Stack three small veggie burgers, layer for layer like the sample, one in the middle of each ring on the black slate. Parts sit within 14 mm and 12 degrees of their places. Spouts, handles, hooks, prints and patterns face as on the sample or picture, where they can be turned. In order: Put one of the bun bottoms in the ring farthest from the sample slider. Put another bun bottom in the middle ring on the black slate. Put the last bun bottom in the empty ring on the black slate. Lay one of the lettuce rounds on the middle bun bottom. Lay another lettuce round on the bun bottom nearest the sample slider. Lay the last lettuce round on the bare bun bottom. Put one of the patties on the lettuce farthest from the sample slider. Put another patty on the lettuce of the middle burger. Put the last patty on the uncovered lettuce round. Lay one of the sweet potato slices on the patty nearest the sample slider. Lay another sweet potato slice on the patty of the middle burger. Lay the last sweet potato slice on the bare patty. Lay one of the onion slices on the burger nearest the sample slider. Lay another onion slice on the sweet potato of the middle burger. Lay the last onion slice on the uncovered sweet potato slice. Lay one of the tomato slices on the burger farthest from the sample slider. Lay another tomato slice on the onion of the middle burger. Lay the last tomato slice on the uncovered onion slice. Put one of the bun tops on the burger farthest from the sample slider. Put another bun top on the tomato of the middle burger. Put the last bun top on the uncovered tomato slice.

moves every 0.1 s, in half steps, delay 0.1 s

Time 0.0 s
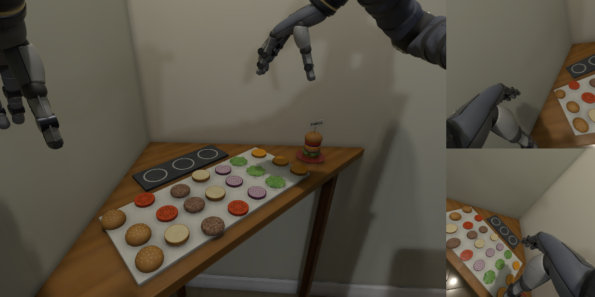C528 R536528395500600500418500558096t515488623i521606624m504606625r487607622l472604602e619511422 L445529321500600500582500442096t515512623i521394624m504394625r487393622l472396602e469522238

hold
B500500506
B500500521
R498500499 L500500497 B500500539
B500500552
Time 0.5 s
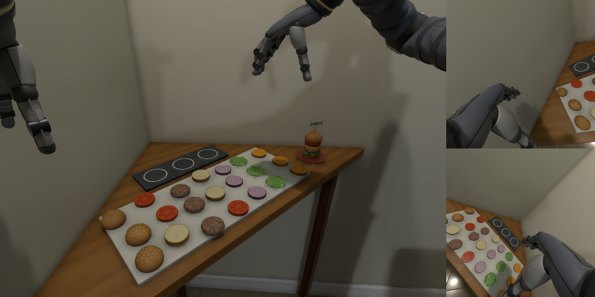C528 R532528393500600500416500554096t515488623i521606624m504606625r487607622l472604602e616511422 L444529315500600500584500446096t515512623i521394624m504394625r487393622l472396602e470522235

R496498493 L497500492 B500500555
B500500547
L501500501 B500500531
B500500512
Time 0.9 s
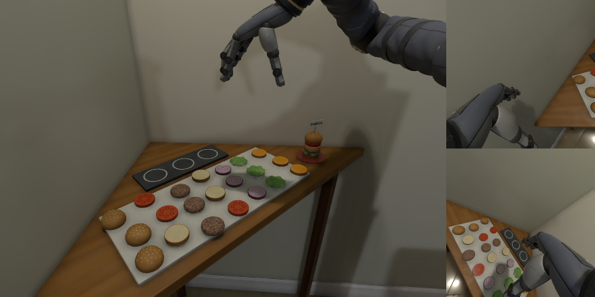C528 R516528380500600500409500541096t515488623i521606624m504606625r487607622l472604602e594511423 L440529290500600500591500459096t515512623i521394624m504394625r487393622l472396602e479522215

R505502509 L503498510
hold
hold
R499498496 L499500496
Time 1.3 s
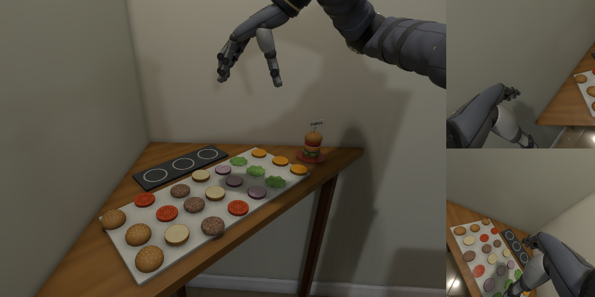C528 R515528381500600500408500540096t515488623i521606624m504606625r487607622l472604602e591511423 L440529290500600500592500460096t515512623i521394624m504394625r487393622l472396602e480522213

hold
hold
hold
hold
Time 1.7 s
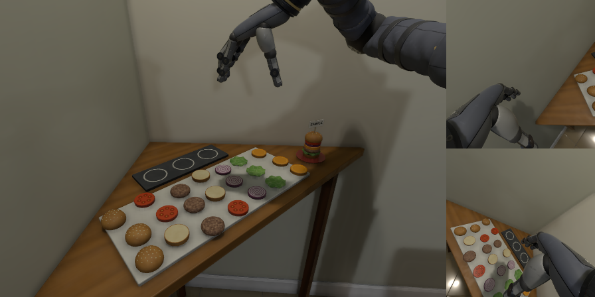C528 R515528380500600500408500540096t515488623i521606624m504606625r487607622l472604602e591511423 L440529290500600500592500460096t515512623i521394624m504394625r487393622l472396602e480522213

hold
hold
Rr500498500
Ri501500500m501500500r500475500l501490505
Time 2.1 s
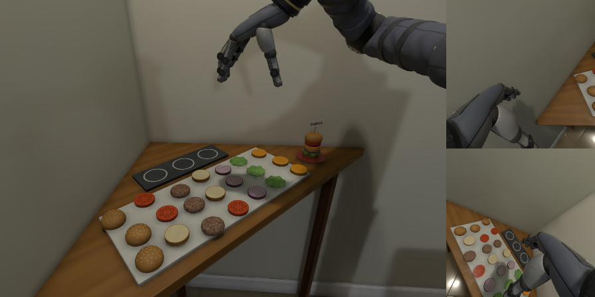C528 R515528380500600500408500540096t515488623i521606624m504606625r487607622l472604602e591511423 L440529290500600500592500460096t515512623i521394624m504394625r487393622l472396602e480522213

Ri502500500m502500500r501445484l504460505
Ri502500500r502441458l507438483
Rr502463446l506449456
Rr501488463l503477457
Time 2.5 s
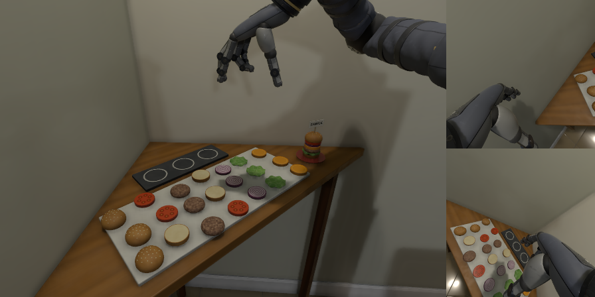C528 R515528381500600500408500540096t515488623i523605624m506606625r489544593l477549598e591511423 L440529290500600500592500460096t515512623i521394624m504394625r487393622l472396602e480522213

Rr501499485l500498474
Rr500501497l500500494
R500504500t500504501i500492501m500495500r500500498l500500496
R496516501r500500499
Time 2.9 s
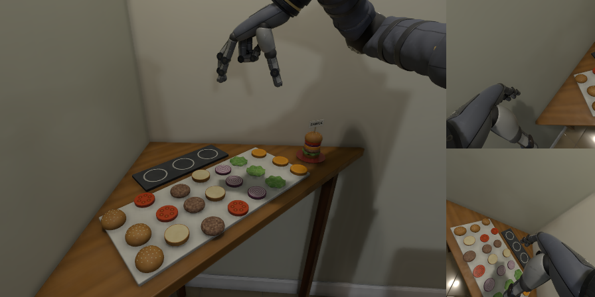C528 R515528380500600500408500540096t515488623i523606624m506606625r490540567l478539562e591511423 L440529290500600500592500460096t515512623i521394624m504394625r487393622l472396602e480522213

R490530503500502500500t500504501i501494501m500495500
R484552505t500506501m500495500
R478570507500504500500t500504501i500499500m500499500
R473586508t500503501i500498500r500500498l501501498
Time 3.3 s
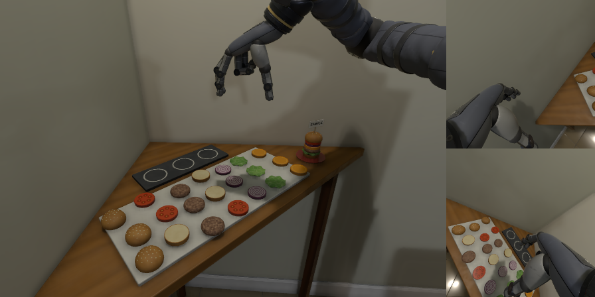C528 R513537381500600500409500541088t515495625i524597626m506599625r490540566l478539560e591514423 L440529290500600500592500460096t515512623i521394624m504394625r487393622l472396602e480522213

R471596508501504502500t500501500i500501500m500499500r500500499l501500500
R469600509501506502500t500502500i500501500m500498500r500500499l501500499
R469600509r500500499l500500499
R469600509500504500500m500499500r500500498l500501498
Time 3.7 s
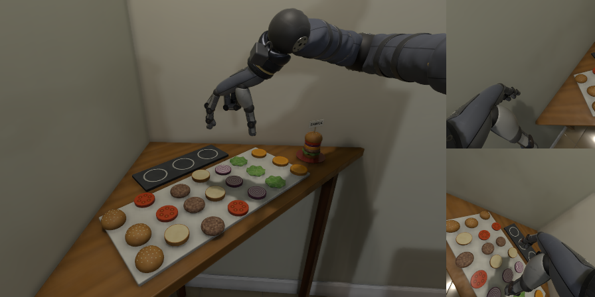C528 R506558383500600500411500545086t515497625i524597626m506598625r490540565l479539559e590522423 L440529290500600500592500460096t515512623i521394624m504394625r487393622l472396602e480522213

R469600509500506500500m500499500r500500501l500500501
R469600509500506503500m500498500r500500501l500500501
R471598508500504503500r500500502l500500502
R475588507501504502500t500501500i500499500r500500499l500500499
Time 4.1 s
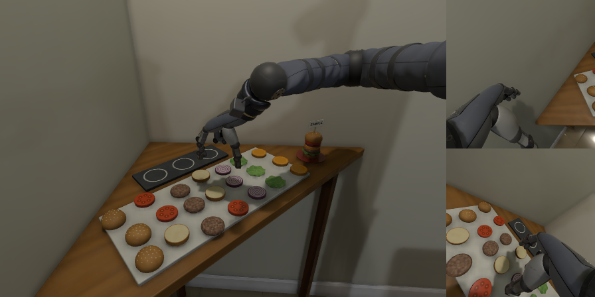C528 R499580385500600500412500548084t515498625i524597626m506597625r490540565l479539559e588532421 L440529290500600500592500460096t515512623i521394624m504394625r487393622l472396602e480522213

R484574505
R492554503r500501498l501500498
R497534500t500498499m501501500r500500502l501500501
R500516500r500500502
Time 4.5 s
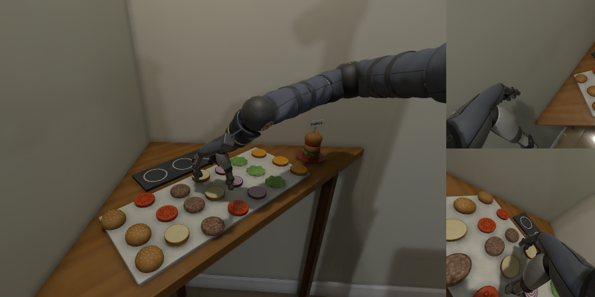C528 R496595386500600501413499549082t515499625i524596626m506596625r490541564l479539558e585539419 L440529290500600500592500460096t515512623i521394624m504394625r487393622l472396602e480522213

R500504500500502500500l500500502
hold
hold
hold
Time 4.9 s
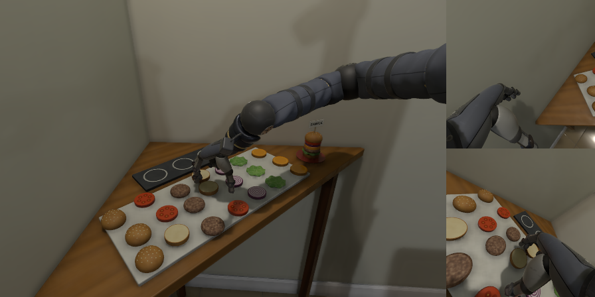C528 R496596386500600500413499550085t515496624i524596626m507597625r490540566l479539560e585540419 L440529290500600500592500460096t515512623i521394624m504394625r487393622l472396602e480522213

R498498501t500502500m500499500
R495496507500496500500t500511500i500492500m500491500
R490494513500490500500t500512500i500489500m500488500
R485494522500486500500t500506500i500490500
R480494526498482501500t500504500i500497500
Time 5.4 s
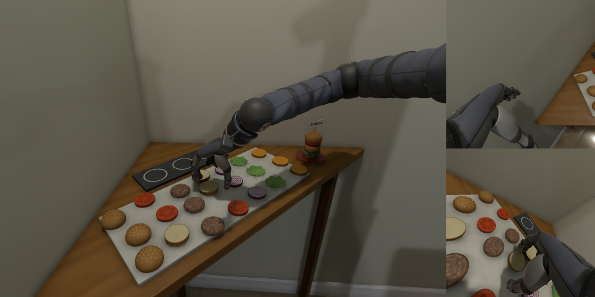C528 R494596388500600500411500545066t516507624i524587626m507587625r490540566l479539560e585539419 L440529290500600500592500460096t515512623i521394624m504394625r487393622l472396602e480522213

R483500521498486501500t500504500i500501500
R490506513500492500500i500501500r500500498l500500498
R497506505501496502500t500502500i500499500m500498500r500499500l501500500
Rt499499500m500499500r500500501
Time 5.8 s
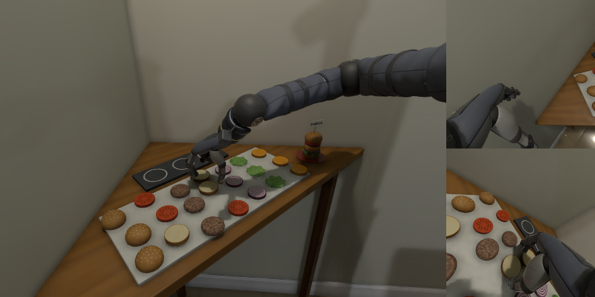C528 R491596392500600500407500538061t516510624i524586626m507585625r490540565l479539559e586538420 L440529290500600500592500460096t515512623i521394624m504394625r487393622l472396602e480522213

R502500499500500500500l500500501
hold
hold
R500522500
R502542499e498510497
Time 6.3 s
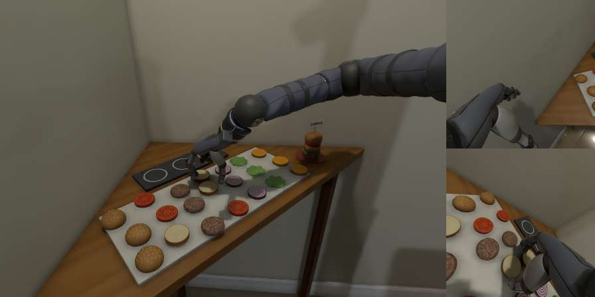C528 R491596392499600500407499537060t515509624i524585626m507584625r490540566l479539560e586538420 L440529290500600500592500460096t515512623i521394624m504394625r487393622l472396602e480522213

R502538499
R500518500
R500508500
hold
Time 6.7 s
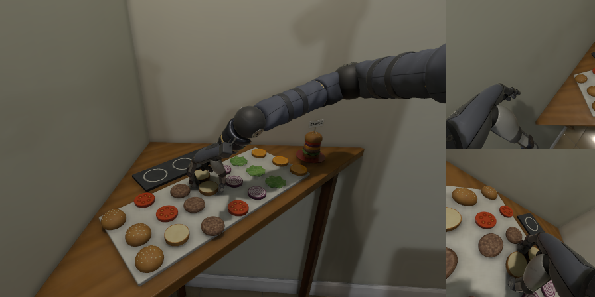C528 R491603392499600500407499537060t515509624i524585626m507584625r490540566l478539560e586540419 L440529290500600500592500460096t515512623i521394624m504394625r487393622l472396602e480522213

hold
Rt500505500i500497500m500496500
Rt500512500i500490500m500488500
Rt500512500i500489500m500488500
Rt500502500i500488499m500495500
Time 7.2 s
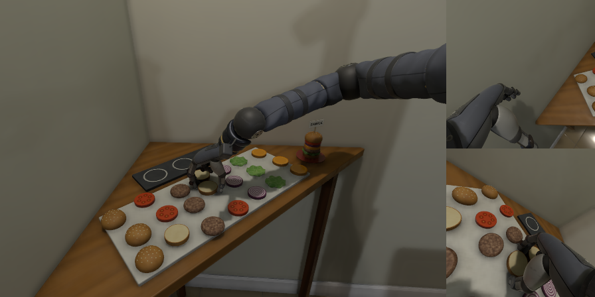C528 R491603392499600500407499537052t515514624i524581626m507580626r490540566l478539560e586540419 L440529290500600500592500460096t515512623i521394624m504394625r487393622l472396602e480522213

Rt500502500i500500499m500499499r500500499
Rr500500498l500500498
Rt501504500r500500497
Rt501505500i500499500m500499500l501500498
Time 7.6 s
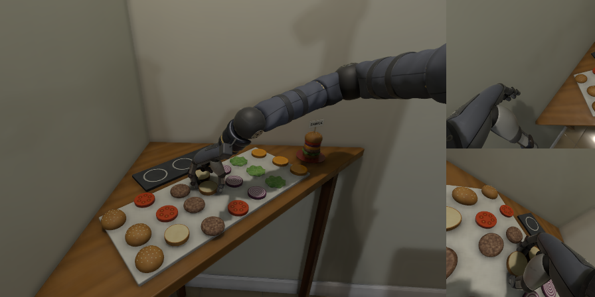C528 R491603392499600500407499537049t515513625i524578625m507577625r490540565l478539559e586540419 L440529290500600500592500460096t515512623i521394624m504394625r487393622l472396602e480522213

hold
Rt500503499r500501499
hold
Rm500498500l500500499
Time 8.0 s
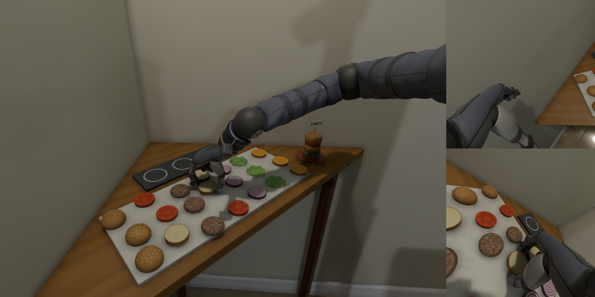C528 R491603392499600500407499537047t515515624i524578625m507578626r490541563l479539557e586540419 L440529290500600500592500460096t515512623i521394624m504394625r487393622l472396602e480522213

R500492500
R498482501
R485470507
R467466513
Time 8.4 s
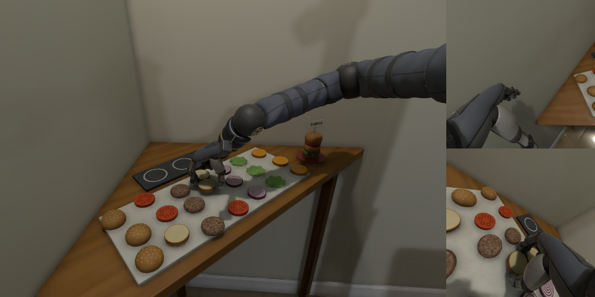C528 R491601393499600500407499537047t515515624i524578625m507577626r490541563l479539556e586539419 L440529290500600500592500460096t515512623i521394624m504394625r487393622l472396602e480522213

R443474525
R423486535
R413496541
R410502544
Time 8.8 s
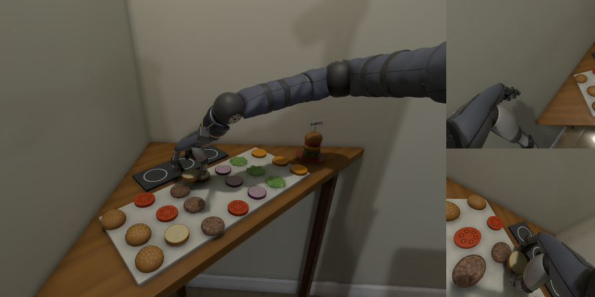C528 R477596399499600500407500537047t515515624i524578625m507577626r490541563l479539556e578537417 L440529290500600500592500460096t515512623i521394624m504394625r487393622l472396602e480522213

R407504543
R408504542
R422512537
R437518530
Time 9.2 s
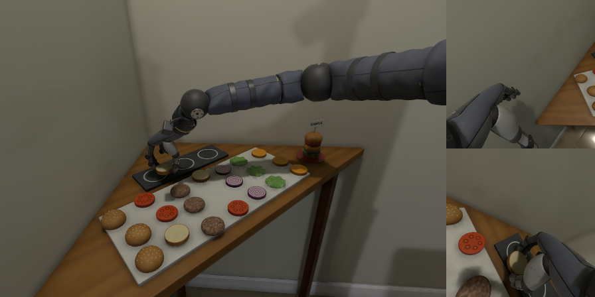C528 R459597407500600500407500537046t515516624i524577625m507577626r490541563l479539556e562538410 L440529290500600500592500460096t515512623i521394624m504394625r487393622l472396602e480522213

R462522520t500503500i500498500m500498499
R485522510
R498516504
Ri500499500
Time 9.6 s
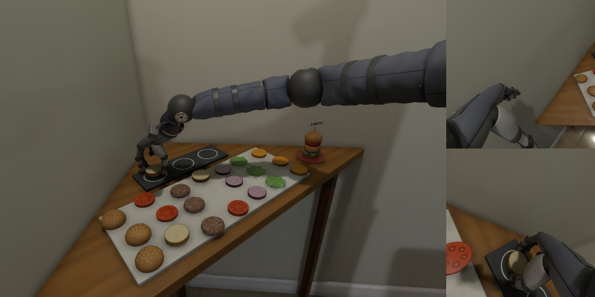C528 R450601412500600500407500537046t515516624i524577625m507576625r490541563l479539556e553539402 L440529290500600500592500460096t515512623i521394624m504394625r487393622l472396602e480522213

R500500500
Rt499503500
Rt500502500
R500504500t500501500m500499500
R500508500t500499500i500501500m500501500
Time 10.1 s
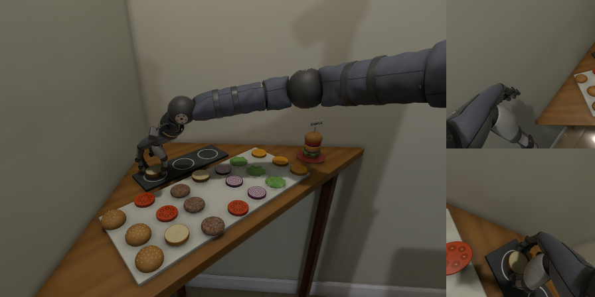C528 R450602412499600500407499537045t515516624i524577625m507576625r490541563l479539556e552540402 L440529290500600500592500460096t515512623i521394624m504394625r487393622l472396602e480522213

Rt500497500i500503500m500502500
Rt500496500i500504500m500504500
R500492500t500495500i500505500m500505500
R502484499t500489500i500512500m500512500r500500502l500500501
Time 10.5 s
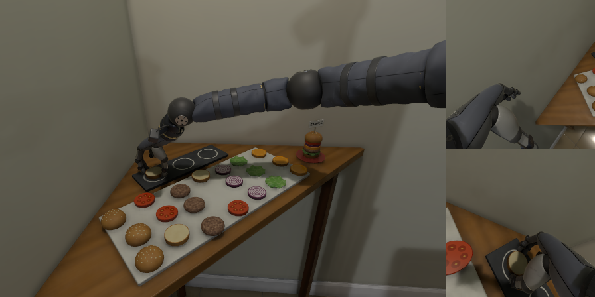C528 R450603412499600500407499537051t515513624i524580625m507579625r490541563l479539556e552540402 L440529290500600500592500460096t515512623i521394624m504394625r487393622l472396602e480522213

R507474487t500485500i500516500m500516500l500500502
R515468468500502500500
R525472445500504500500r500499502l500500502
R532482428500506500500
